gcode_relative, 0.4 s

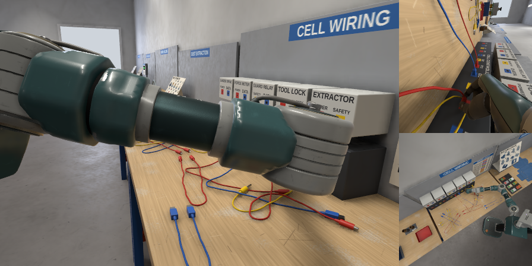R 693 -405 66, 58 -53 -62, 68 74 -1, 0, tips 15 38 123, 16 58 125, 7 44 64, -10 41 57, -22 41 52. Base. Camera -126 -492 339, 87 43 -25, 45 -89 1

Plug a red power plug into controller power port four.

G91 G1 X3.4 Y-6.4 Z0.1 A0.0 B0.0 C-0.3 S0.4
M100 (thumb) -0.7 -2.3 2.1
M100 (index) -0.4 2.7 1.3
M100 (middle) 0.0 1.0 -0.6
M100 (ring) 0.2 2.5 -1.3
